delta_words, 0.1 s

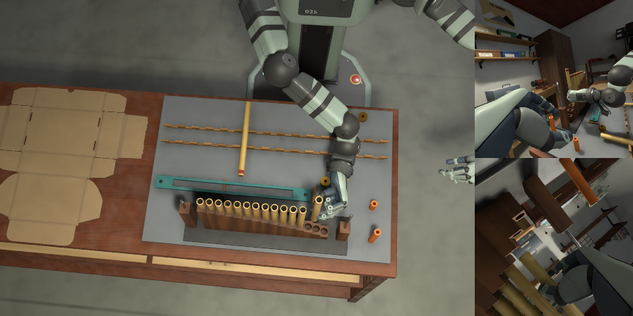R 131 1501 378, -81 1 -58, 58 0 -81, 6, tips 13 25 104, 13 51 105, 5 37 53, -9 36 47. L 456 1439 477, -73 64 25, 60 41 69, 19, tips 13 -17 104, 13 -62 105, 6 -37 62, -9 -34 56. Base. Camera 1664, -5 94 33, 100 5 0

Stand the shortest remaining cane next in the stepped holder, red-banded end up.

R left 4 down 2 near 10 tipaway 0 close 6t501510497i501492497m500500500r500500500 L left 1 tipaway 0 close 1t499500500i500500500m500500499r500500499
